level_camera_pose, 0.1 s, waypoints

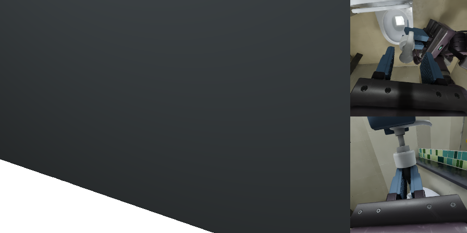R 163 771 1017, 62 -29 -73, -77 -1 -64, 11. L 166 688 1020, 1 100 0, -75 0 66, 50. Camera 911, -3 55 83, 100 5 0
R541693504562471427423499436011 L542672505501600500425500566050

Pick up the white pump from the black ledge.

R541693504562471427424499436000 L542681504500600500425500566050
